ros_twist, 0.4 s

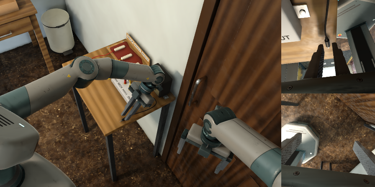R 439 -359 273, 0 0 -100, 0 -100 0, 128. L 582 22 30, -56 26 -79, -43 -90 0, 21. Base. Camera 25 -323 1135, 52 26 -81, 49 -87 4

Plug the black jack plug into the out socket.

right_twist: {linear: {x: 0.000, y: 0.000, z: 0.000}, angular: {x: 0.00, y: 0.00, z: 0.00}}
right_gripper: {position: 0.128}
left_twist: {linear: {x: 0.000, y: 0.001, z: -0.018}, angular: {x: 0.00, y: 0.00, z: 0.00}}
left_gripper: {position: 0.021}
cmd_vel: {linear: {x: 0.000, y: 0.000}, angular: {z: 0.000}}
